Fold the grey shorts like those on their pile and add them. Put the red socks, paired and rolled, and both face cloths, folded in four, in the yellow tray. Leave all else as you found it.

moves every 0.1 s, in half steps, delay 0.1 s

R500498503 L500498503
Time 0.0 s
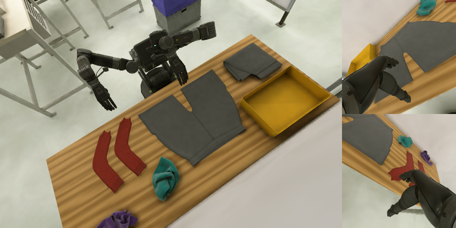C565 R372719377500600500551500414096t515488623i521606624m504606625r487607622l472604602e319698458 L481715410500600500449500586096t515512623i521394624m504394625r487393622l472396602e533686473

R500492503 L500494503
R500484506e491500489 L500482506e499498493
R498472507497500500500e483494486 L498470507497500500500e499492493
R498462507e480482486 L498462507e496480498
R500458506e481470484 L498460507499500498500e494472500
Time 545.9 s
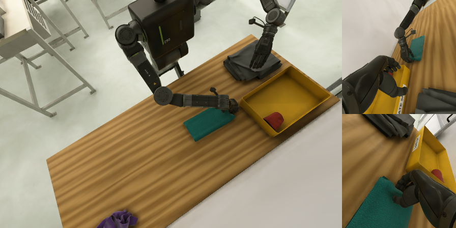C565 R557744362490599494587512547021t515526625i521561625m504563626r487557622l472562609e466678355 L592695411491598481542521588060t515491624i521416625m504416625r488415622l473413610e592637514

Rt500508500i500495500m500494500r500494500l500494500
Rt500508500i500494500m500494500r500495500l500494500
Rt501508500i500494500m500495500r500495500l500494500
Rt501503499i500493500m500494500r500496500l500494500
Ri500492498m500494499l500495500
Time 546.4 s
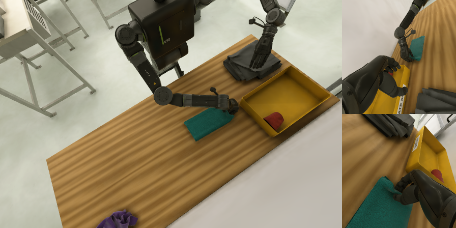C565 R557744362490599494587512547009t515530626i521554627m504554626r487548622l472552610e466678355 L592695411491598481542521588060t515491624i521416625m504416625r488415622l473413610e592637514

Ri500492498m500494499
Rt501511498m500498499
Rt502522494i499492497m500497498
Rt503531489i498486494m500495496
R497500500500500500500t503533488i498483493m501493496
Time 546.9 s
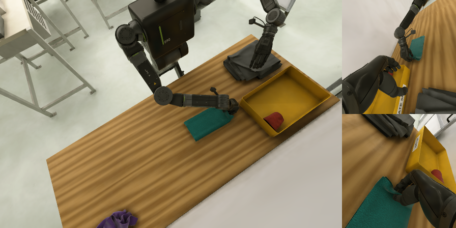C565 R557744362490599494587512547005t515532625i521551626m504552626r487547622l472549610e466678355 L592695411491598481542521589060t515491624i521416625m504416625r488415622l473413610e592637514

R496502498
R493500498500500503500
R492502497498500504500m500492496
R490502495497500503500t505530488
R490500495498500504500
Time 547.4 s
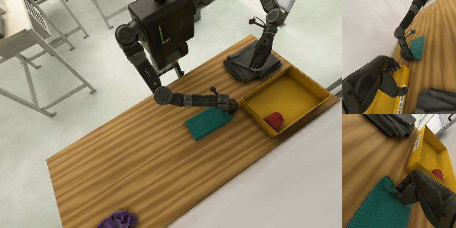C565 R556744361488599493587514547004t513533625i517552626m504552625r487547622l472549610e466677355 L592695412491598481542521589060t515491624i521416625m504416625r488415622l473413610e592637514

R490502495497502505500
R490502495497502505500
R490500495497500505500
R492500497497500505500
R492500497
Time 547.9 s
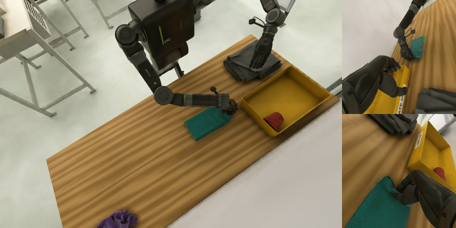C565 R554744360483598491587520546004t513533625i517552626m504552625r487547622l472549610e467676355 L592695411491598481542521588060t515491624i521416625m504416625r488415622l473413610e592637514

R492500497500500500500
R490498495
R492498497502500499500
R493498498
hold
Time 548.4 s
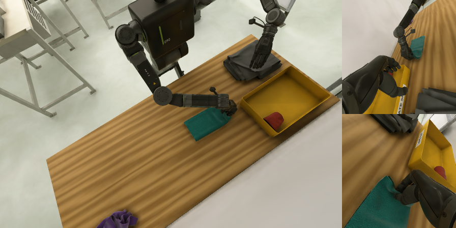C565 R553744359483598491587519546004t513533625i517552626m504552625r487547622l472549610e465677354 L592695411491598481542521588060t515491624i521416625m504416625r488415622l473413610e592637514

hold
hold
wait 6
R492486497502500496500
R486472496503500492500
R481468493503500492500e469490476
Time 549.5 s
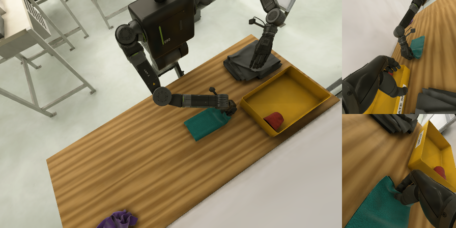C565 R552742359485599492587517547004t513533625i517552626m504552625r487547622l472549610e462676352 L592695411491598481542521588060t515491624i521416625m504416625r488415622l473413610e592637514

R481468493503498492500
R479470491505500490500
R479472491506500492500
R477472488505500493500
R477472488503500492500
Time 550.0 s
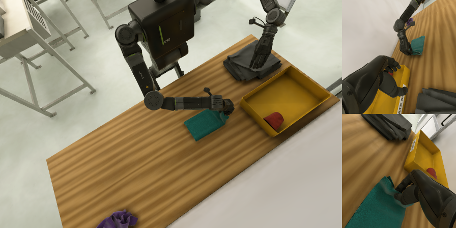C565 R547733357493600496588508548004t513533625i517552626m504552625r487547622l472549610e453675347 L592695411491598481542521588060t515491624i521416625m504416625r488415622l473413610e592636514

R476474487503500492500
R476476487506500492500
R474478488506500492500
R474476488505500490500
R473476486505500490500
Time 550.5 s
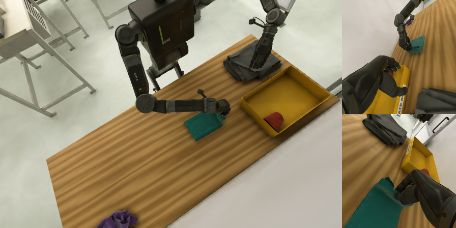C565 R541728354501600500588499548004t513534625i517552626m504552626r487547622l472549610e443675344 L592695411491598481542521588060t515491624i521416625m504416625r488415622l473413610e592636514

R473478486506500492500
R473480486506500492500m501491496
R473480486503500492500
R473480486503500492500
R471480485505500490500
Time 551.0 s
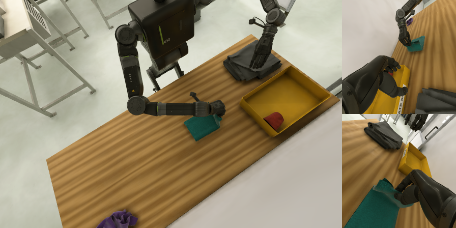C565 R535722350509600504587490548004t513534625i517552626m504552626r487547622l472549610e433675342 L592695411491598481542521588060t515491624i521416625m504416625r488415622l473413610e592636514

R471482485505500490500
R473484486506500492500
R482488491
hold
R497498500
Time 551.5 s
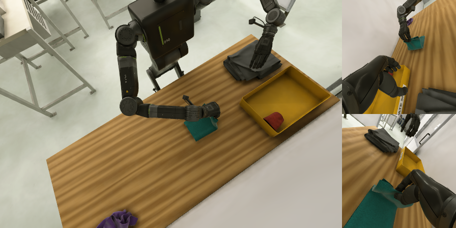C565 R529719347515599508587483547004t513534625i517552626m504553626r487547622l472549610e426675342 L592695411491598481542521588060t515491624i521416625m504416625r488415622l473413610e592636514

hold
hold
hold
hold
R496498498
hold
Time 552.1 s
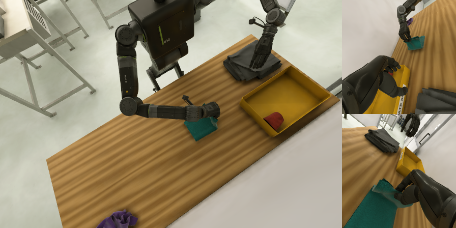C565 R529719347515599508587483547004t513534625i517552626m504553626r487547622l472549610e426675342 L592695411491598482542521589060t515491624i521416625m504416625r488415622l473413610e592636514

hold
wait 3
R486498493503500492500
R473500486507500484500
R464502483509500482500
R464500483510500481500e459512511
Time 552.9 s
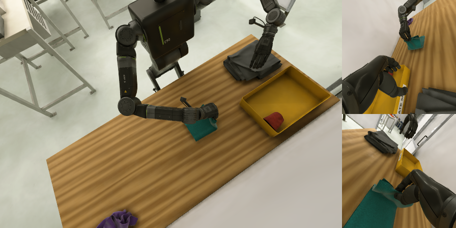C565 R526719345522597511585475546004t513534625i517552626m504553627r487547622l472549610e420678344 L592695411491598481542521588060t515491624i521416625m504416625r488415622l473413610e592636514

R467502483512500480500
R470504483512500480500
R470506483512500480500
R467508483512500480500i502481492
R470516486512500480500
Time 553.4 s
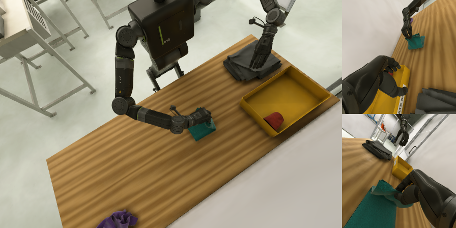C565 R518720341539589521579455543003t513535625i517553626m504553627r487547622l472549610e411683349 L592695411491598481542521588060t515491624i521416625m504416625r488415622l473413610e592636514

R476522487512500480500i501481492
R480526488510500481500
R481526490510500484500
R479526491508500485500
R479526491508500485500
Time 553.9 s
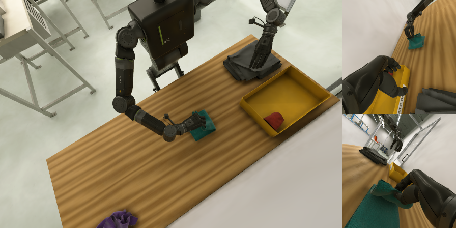C565 R512726338555578529569437537003t515536624i520554627m504554627r487547622l472549610e410690355 L592695411491598481542521588060t515491624i521416625m504416625r488415622l473413610e592636514

R480526488508500488500
R481524490507500489500
R480524488505500490500
R482522491503500492500
R488512495503500495500
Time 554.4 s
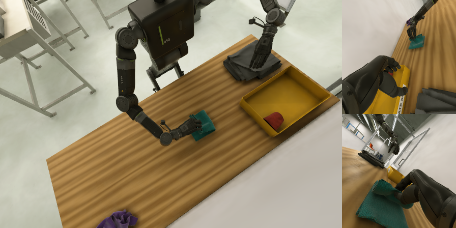C565 R508732335562571533562429534003t515537624i520554627m504554627r487547622l472549610e412694359 L592695411491598481542521588060t515491624i521416625m504416625r488415622l473413610e592636514

hold
R499500498
hold
hold
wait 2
R490502498500498497500
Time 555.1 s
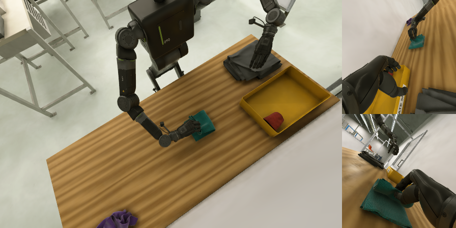C565 R507734335563569534561428533003t515537624i520554627m504554627r487547622l472549610e413695359 L592695411491598481542521588060t515491624i521416625m504416625r488415622l473413610e592636514

R485506495502496496500
R484508493502496496500
R484508493502496496500
R484508493503494497500
R484508493502494499500
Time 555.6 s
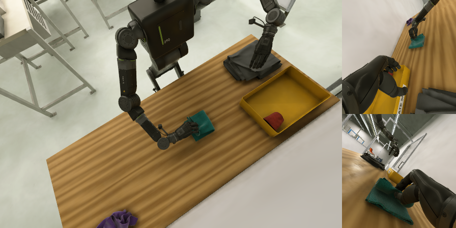C565 R503736333564567538557426535003t515537624i520554627m504554627r487547622l472549610e415695358 L592695411491598481542521588060t515491624i521416625m504416625r488415622l473413610e592636514

R485510495500494500500
R488512495500496500500
R492506497
hold
hold
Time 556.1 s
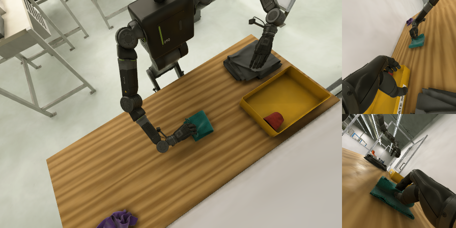C565 R501738333563567540556426536003t515537624i520554627m504554627r487547622l472549610e417694357 L592695411491598481542521588060t515491624i521416625m504416625r488415622l473413610e592636514

hold
hold
R499500498
hold
R500500500
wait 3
R500498500t503523491i499483493m500491495r500502500l500502500
R501496502t501509496i500496497m500502497r500507500l499509501
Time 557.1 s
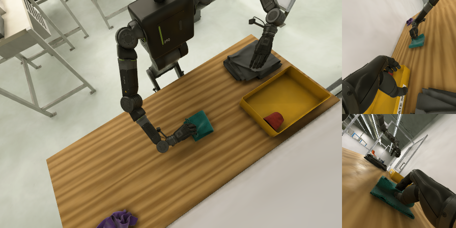C565 R501738333563567540556426536003t515537624i520554627m504554627r487548622l472549610e418694357 L592695411491598481542521588060t515491624i521416625m504416625r488415622l473413610e592636514

R503494503t501493500i501510500m500511500r500517500l499519500
R501496502t501486501i502511499m501512499r500519501l500521500
R501496502t500485501i501514499m500513499r501512500l501514499
R503494503t500490500m500508498r501508499l501507499e495494494
Rt500497499i500505499m500504499e496494495
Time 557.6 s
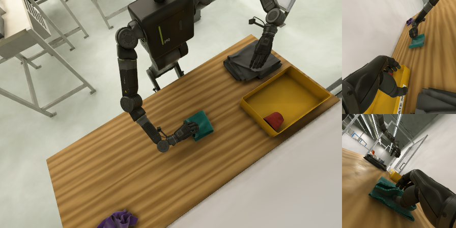C565 R502737333563567540556426536034t515522624i521571626m504571625r488569622l472572609e417694357 L592695411491598481542521588060t515491624i521416625m504416625r488415622l473413610e592636514

R501496502
R503496503t500501500i500499500
hold
hold
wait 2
R484500490
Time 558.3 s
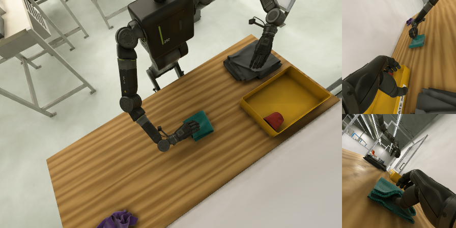C565 R503737334563567540556426536033t515523624i521570625m504571625r488570621l472573609e417694357 L592695411491598481542521588060t515491624i521416625m504416625r488415622l473413610e592636514

R466500479
R460498474
R460498474
R461498476498500501500
R462496477498502504500
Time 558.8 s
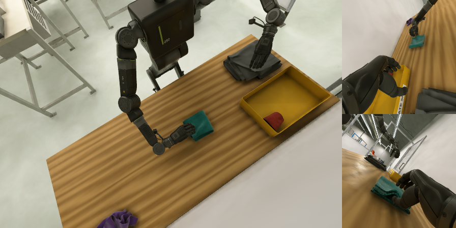C565 R493737328563567539557426536033t515523624i521570625m504571625r488570621l472573609e415692355 L592695411491598481542521588060t515491624i521416625m504416625r488415622l473413610e592636514

R463490481496508511500
R460482487493514516500
R461472494491516518500e413476509
R465468499492514515500e418470509
R467466502493514514500
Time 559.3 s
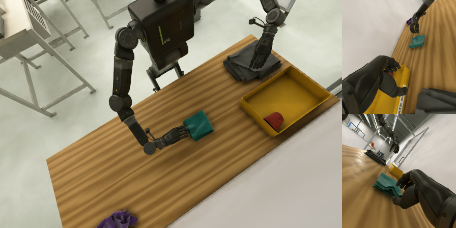C565 R483732324557577528570437533033t515523624i521570625m504571625r488570621l472573609e397686357 L592695411491598481542521588060t515491624i521416625m504416625r488415622l473413610e592636514

R470466502493514514500
R470468502493512514500
R467468502493514514500
R466468500495516512500
R465470499496516514500
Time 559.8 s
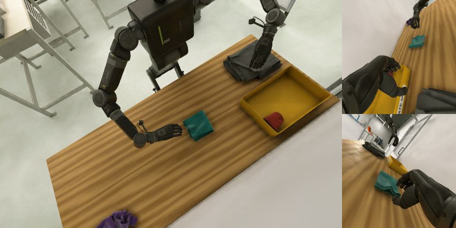C565 R475724324550585517581448527033t515523624i521570625m504571625r488570621l472573609e380676360 L592695411491598481542521588060t515491624i521416625m504416625r488415622l473413610e592636514

R465472499498518513500
R463472500498520513500
R464474501499520511500
R464474501499520511500
R463474500499520511500
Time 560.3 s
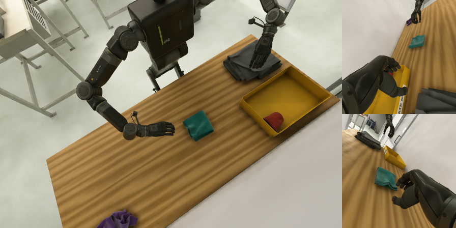C565 R464717324540591506591459511033t515523624i521570625m504571625r488570621l472573609e367661363 L592695411491598481542521588060t515491624i521416625m504416625r488415622l473413610e592636514

R462476501498520513500
R463478503498520513500
R466478503499518511500
R480486501501512507500
R494494500500504503500
